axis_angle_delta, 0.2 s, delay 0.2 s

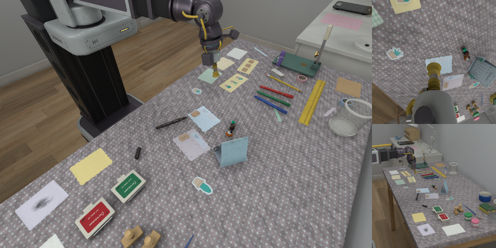R 667 98 120, 26 2 -96, 96 -6 26, 40. Camera 933 -381 490, -42 50 -76, 77 64 0

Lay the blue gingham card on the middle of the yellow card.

position: 2.2 -7.5 -5.3; rotation: 0.25 -0.31 -0.92 6.5
